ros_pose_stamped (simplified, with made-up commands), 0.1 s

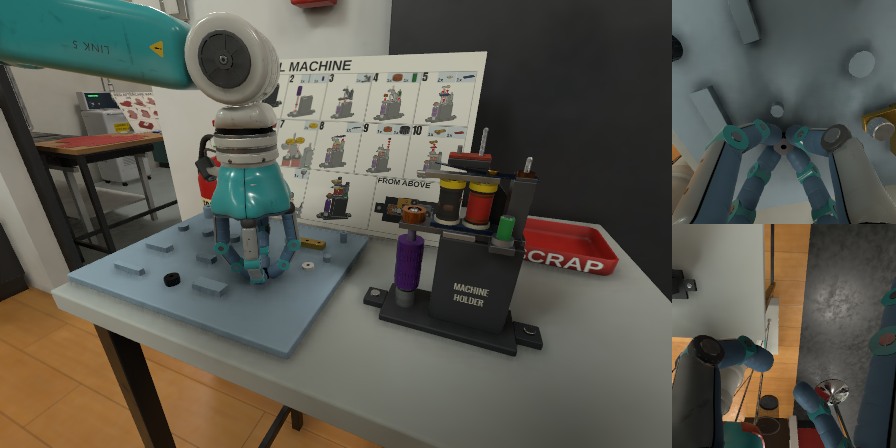R 403 -251 252, 0 0 -100, -69 -73 0, 27, tips 0 -20 111, 94 0 110, 0 20 111, -94 0 110. L 411 229 22, -1 -1 -100, 89 46 -1, 11, tips 0 12 122, 12 0 122, 0 -13 122, -12 0 122. Base. Head 22 24. Camera 162 35 216, 85 34 -41, 37 -93 0
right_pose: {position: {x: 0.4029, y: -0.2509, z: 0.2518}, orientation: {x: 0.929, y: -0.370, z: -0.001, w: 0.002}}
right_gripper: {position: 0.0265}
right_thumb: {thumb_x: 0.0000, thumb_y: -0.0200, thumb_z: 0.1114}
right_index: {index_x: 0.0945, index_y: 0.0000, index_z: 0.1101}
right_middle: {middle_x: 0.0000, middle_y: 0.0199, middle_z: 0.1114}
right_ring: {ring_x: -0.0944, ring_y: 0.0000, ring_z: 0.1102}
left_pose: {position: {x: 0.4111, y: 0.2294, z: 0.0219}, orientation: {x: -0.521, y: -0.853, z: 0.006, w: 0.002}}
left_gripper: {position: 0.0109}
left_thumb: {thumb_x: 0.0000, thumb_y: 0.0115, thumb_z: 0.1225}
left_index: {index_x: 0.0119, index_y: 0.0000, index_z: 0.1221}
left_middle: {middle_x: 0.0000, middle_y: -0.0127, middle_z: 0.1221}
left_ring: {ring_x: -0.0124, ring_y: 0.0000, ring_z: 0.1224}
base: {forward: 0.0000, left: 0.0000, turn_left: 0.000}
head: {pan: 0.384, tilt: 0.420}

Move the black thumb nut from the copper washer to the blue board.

right_pose: {position: {x: 0.4030, y: -0.2509, z: 0.2518}, orientation: {x: 0.929, y: -0.370, z: -0.001, w: 0.002}}
right_gripper: {position: 0.0266}
right_thumb: {thumb_x: 0.0000, thumb_y: -0.0199, thumb_z: 0.1114}
right_index: {index_x: 0.0971, index_y: 0.0000, index_z: 0.1075}
right_middle: {middle_x: 0.0000, middle_y: 0.0195, middle_z: 0.1112}
right_ring: {ring_x: -0.0964, ring_y: 0.0000, ring_z: 0.1084}
left_pose: {position: {x: 0.4111, y: 0.2296, z: 0.0218}, orientation: {x: -0.521, y: -0.853, z: 0.006, w: 0.003}}
left_gripper: {position: 0.0000}
left_thumb: {thumb_x: 0.0000, thumb_y: 0.0105, thumb_z: 0.1225}
left_index: {index_x: 0.0109, index_y: 0.0000, index_z: 0.1221}
left_middle: {middle_x: 0.0000, middle_y: -0.0117, middle_z: 0.1221}
left_ring: {ring_x: -0.0114, ring_y: 0.0000, ring_z: 0.1224}
base: {forward: 0.0001, left: 0.0000, turn_left: 0.000}
